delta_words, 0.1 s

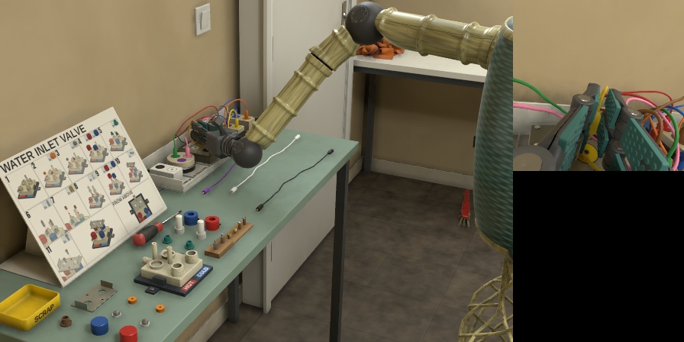R -176 819 2124, -64 0 77, 77 0 64, 10. Base. Camera 906, 0 41 91, 100 0 0

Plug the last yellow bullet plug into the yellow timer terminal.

R right 11 up 2 near 13 tipaway 0 close 10 B500500500
